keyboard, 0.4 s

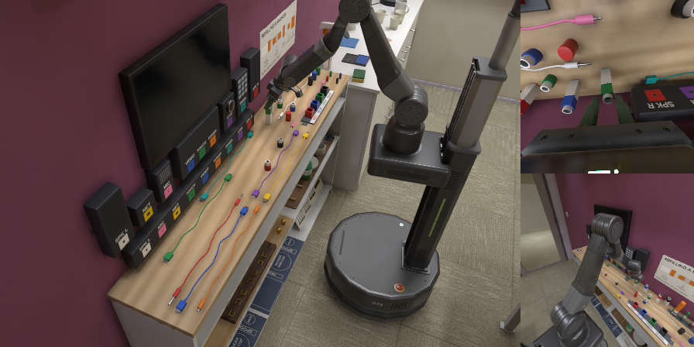R 37 1015 1563, -38 91 17, -42 0 -91, 30. Base. Camera 1113, 0 67 74, 100 0 0

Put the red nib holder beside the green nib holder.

> d17 r37 s28
